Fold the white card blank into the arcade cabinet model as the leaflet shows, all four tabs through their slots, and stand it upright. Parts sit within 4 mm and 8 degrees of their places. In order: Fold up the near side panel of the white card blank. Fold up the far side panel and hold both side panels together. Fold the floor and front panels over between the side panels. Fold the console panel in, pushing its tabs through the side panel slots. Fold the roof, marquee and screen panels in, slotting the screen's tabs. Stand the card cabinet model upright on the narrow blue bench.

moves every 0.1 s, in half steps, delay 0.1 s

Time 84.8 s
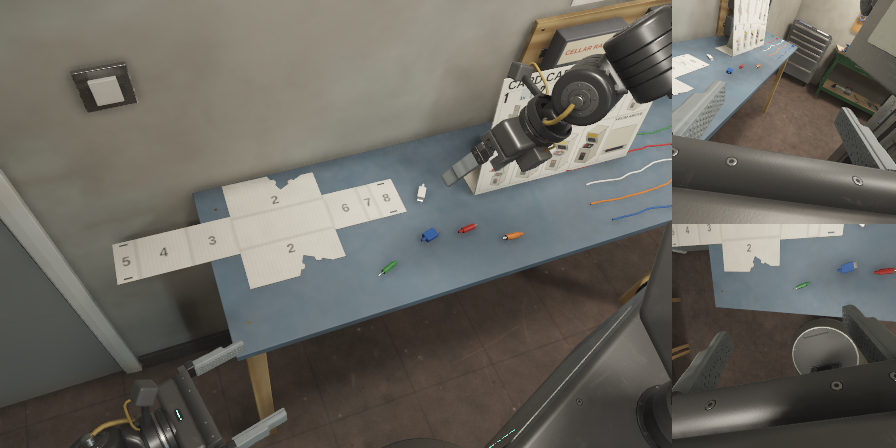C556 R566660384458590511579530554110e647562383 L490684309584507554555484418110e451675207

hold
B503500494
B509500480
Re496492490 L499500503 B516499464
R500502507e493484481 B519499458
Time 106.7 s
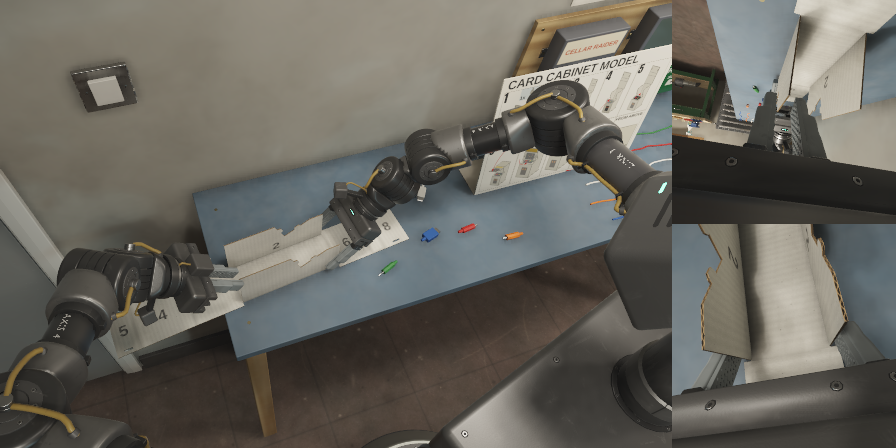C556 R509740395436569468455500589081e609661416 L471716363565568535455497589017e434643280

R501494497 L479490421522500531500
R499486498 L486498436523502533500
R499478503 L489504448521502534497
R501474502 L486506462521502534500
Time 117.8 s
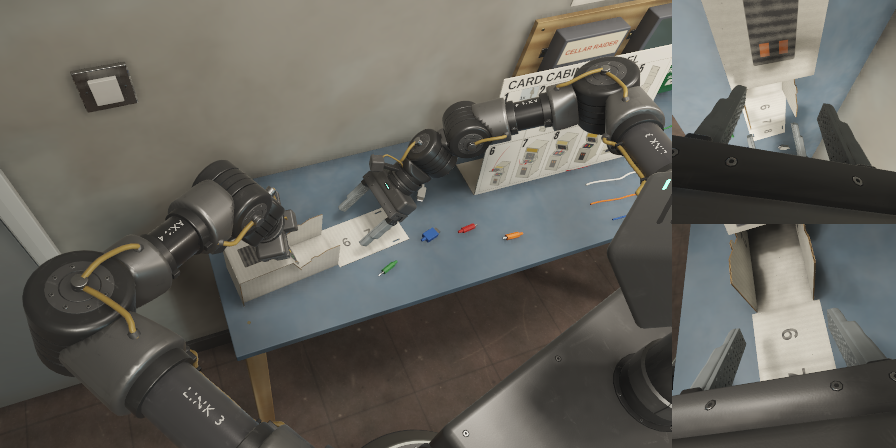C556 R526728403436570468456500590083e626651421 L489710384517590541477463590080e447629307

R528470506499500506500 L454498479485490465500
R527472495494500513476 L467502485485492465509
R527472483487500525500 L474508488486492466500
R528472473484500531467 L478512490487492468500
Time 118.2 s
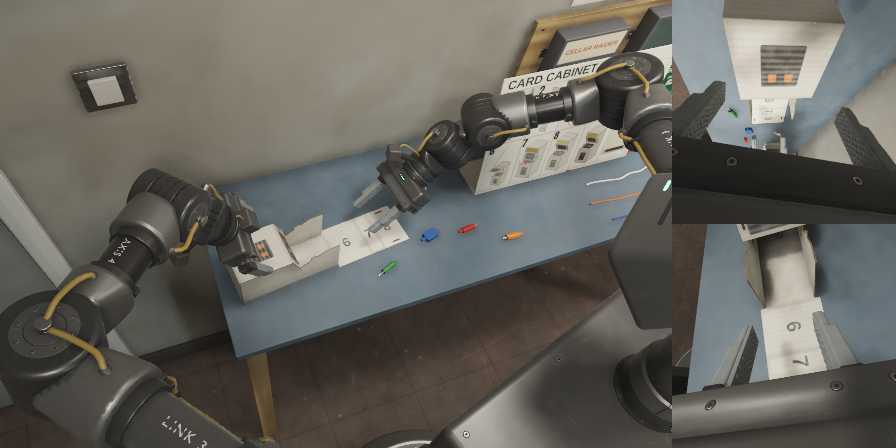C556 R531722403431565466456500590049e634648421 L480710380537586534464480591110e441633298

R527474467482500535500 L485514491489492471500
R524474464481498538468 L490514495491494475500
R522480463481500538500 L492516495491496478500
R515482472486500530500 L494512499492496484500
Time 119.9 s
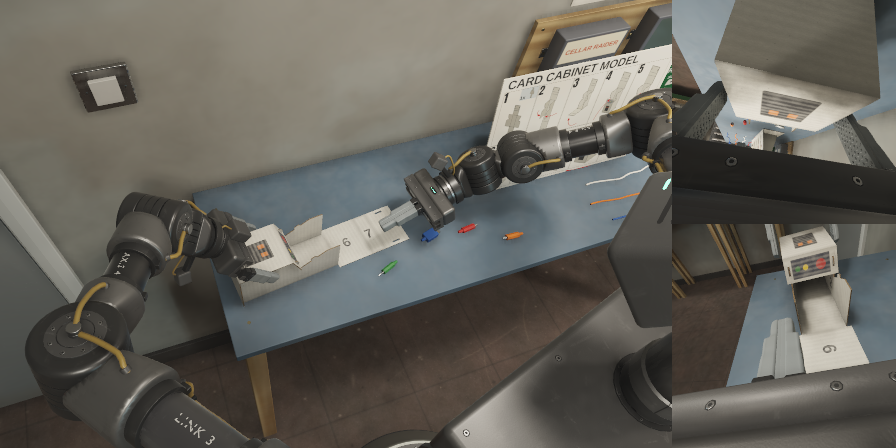C556 R538715394415531458455500589000e653661416 L483723381556578528455500590106e444647301

L504506500
L500500500
L500500500500500500496
hold
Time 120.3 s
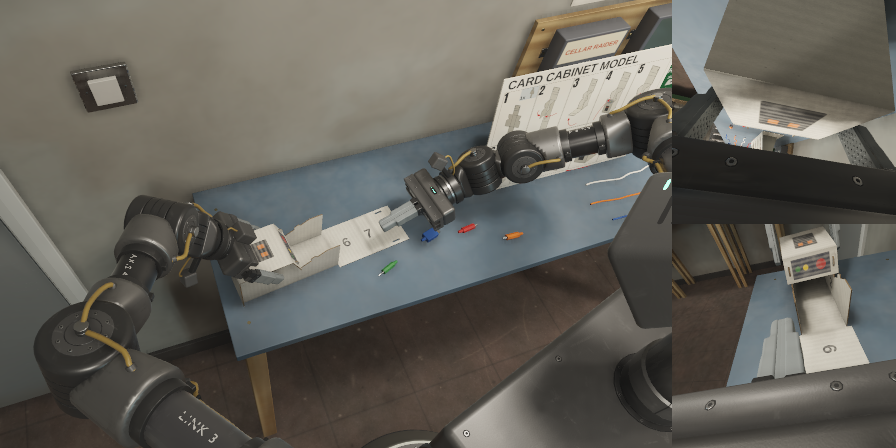C556 R538715394415531458455500589000e653661416 L484725382556578528455500589106e445648302

L500500500500500500496
hold
L499500498500500500496
hold
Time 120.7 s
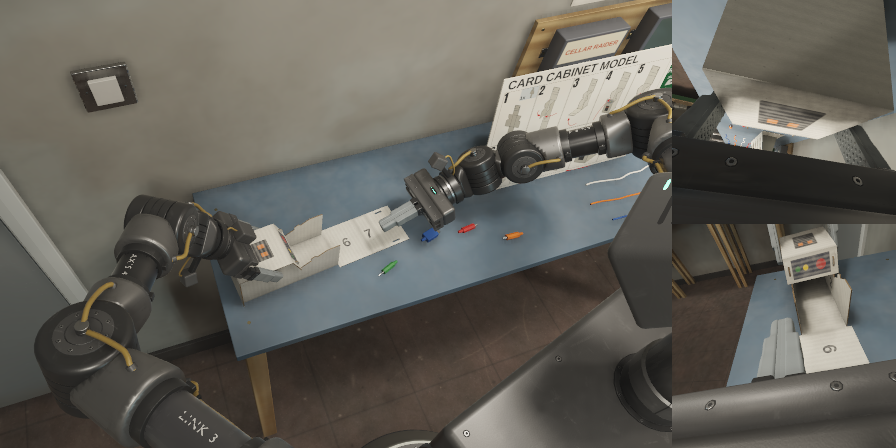C556 R538715394415531458455500589000e653661416 L484725382556578528455500589098e445648302

L500498500500500500496
hold
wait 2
L473488468504500491500
L446478437508500483500
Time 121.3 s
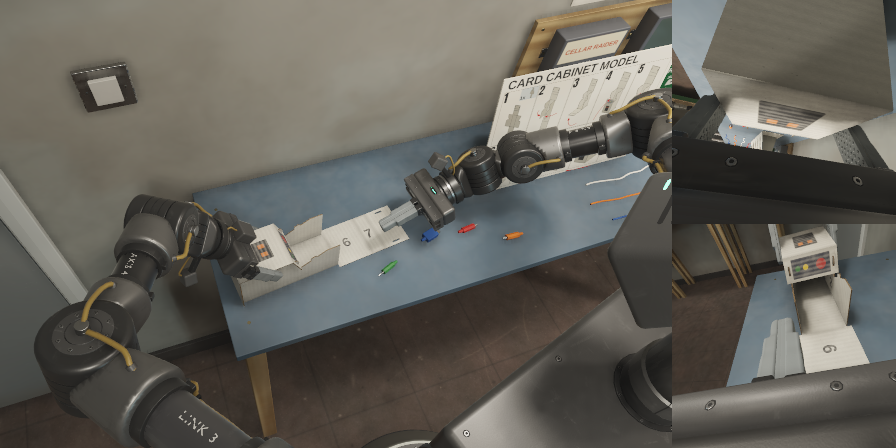C556 R538715394415531458455500589000e653661416 L484725382556578528455500589096e445648302

L428476418512500478500
R497498495500500500500 L429478417511500476500
L429482417511500476500
R498500501 L432486422513500475500
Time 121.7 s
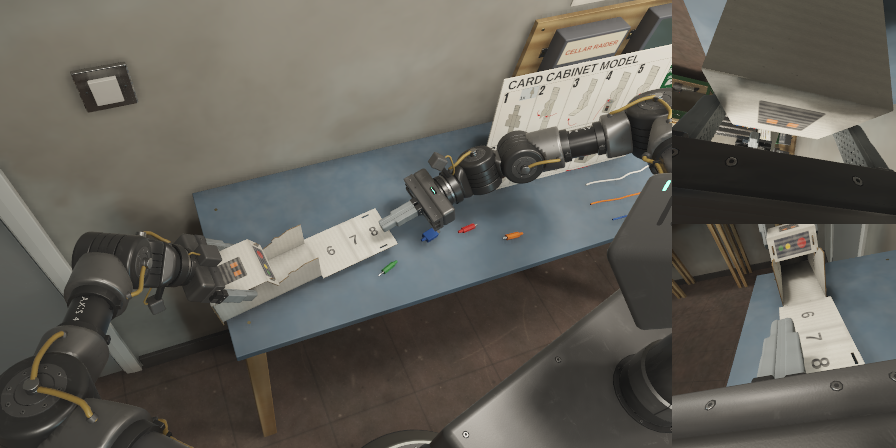C556 R538715393415531458455500589000e653661416 L472720368566568533455500589096e436649285

R492500498 L439486437514500473500
R476500489 L448488455514500470500
R448498473 L465490475512502474500
R422496462 L484496489507500484500
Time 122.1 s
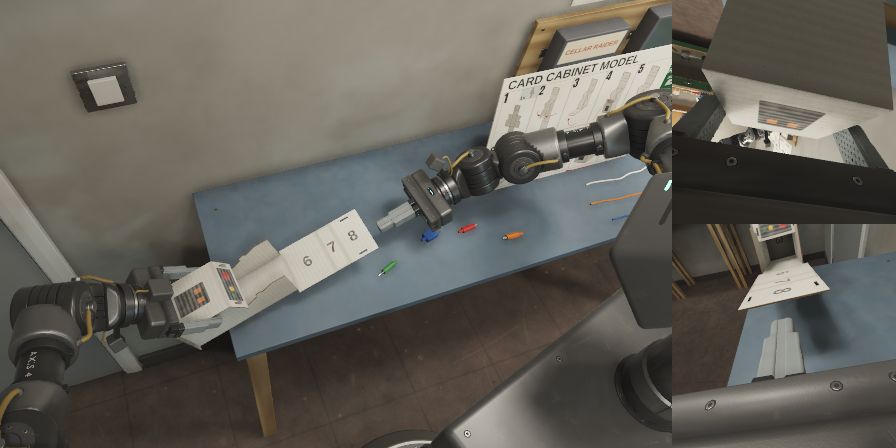C556 R536715393415531458455500589000e651662416 L460717355577551539455500589096e433652272

R407492452 L497498499503500493500
R409488453
R442490468
R478496488
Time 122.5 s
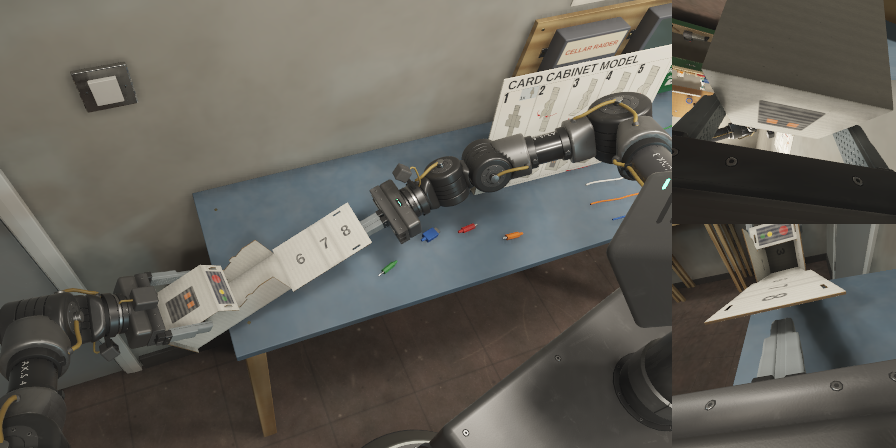C556 R519714384415531457455500589000e636666417 L457717353580544540455500590096e433653272

hold
hold
hold
hold
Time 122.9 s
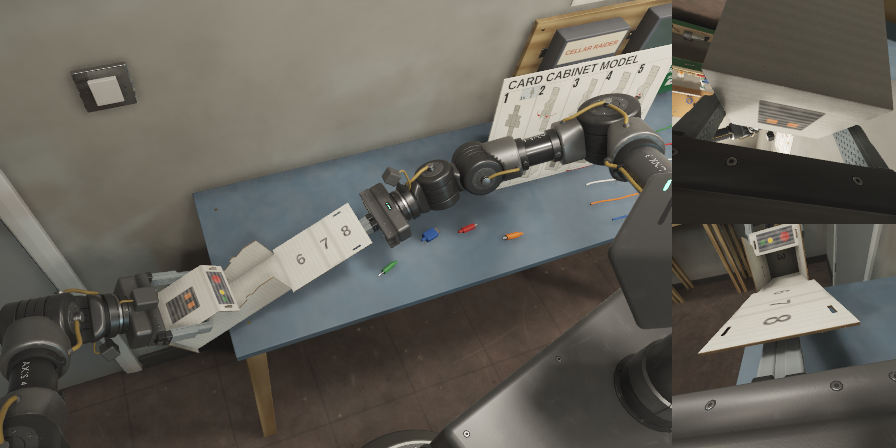C556 R516713383415531458455500590000e633666417 L458717353580544540455500589096e433653272

hold
hold
L500500500
hold
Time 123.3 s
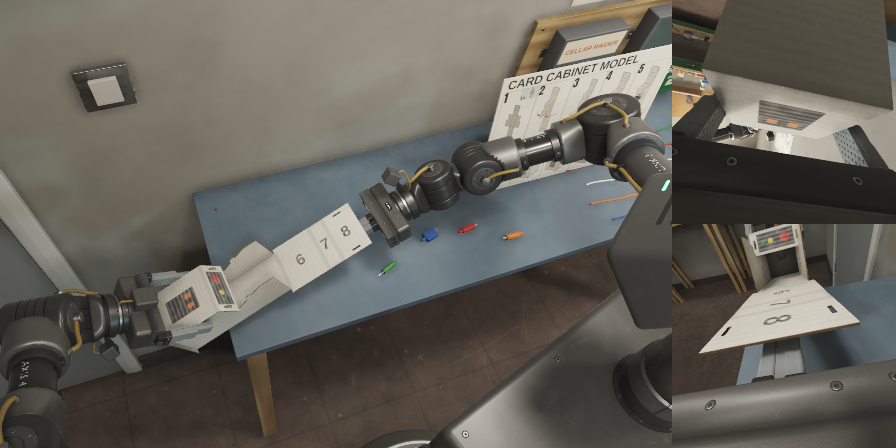C556 R516713382415531458455500589000e634666417 L457717353580544540455500589096e433653272

hold
hold
R501486502504500491500 L514504508492500514500
R503474508508500483500 L530510521486500527500e497472511
